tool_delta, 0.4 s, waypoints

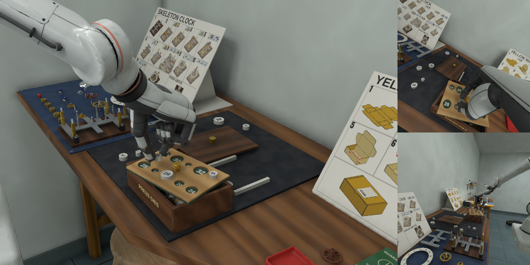R -82 430 765, -9 99 14, 80 -1 60, 1, tips 21 50 177, 22 83 178, 9 63 96, -14 59 85, -30 57 77. Base. Camera 555, 0 45 89, 100 -1 0

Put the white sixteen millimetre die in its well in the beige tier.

R500494512502502495499t500504499i500497499m500500500r499501500l500500501 B500500500
